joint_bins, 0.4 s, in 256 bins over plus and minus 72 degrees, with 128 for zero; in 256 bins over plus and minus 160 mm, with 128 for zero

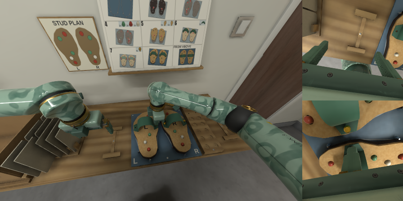R joints 79 14 -77 89 110 -119 13, 493 -28 55, 0 0 -100, -99 -14 0, 0. L joints 109 59 -100 137 -128 101 56, 385 222 139, 14 1 -99, 15 -99 1, 110. Torso joints 274. Base. Head 0 43. Camera 175 0 507, 74 0 -68, 0 -100 0

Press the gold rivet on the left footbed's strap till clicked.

127 128 128 128 127 129 127 1 128 128 128 128 128 128 128 255 128 128 128 128 128 128
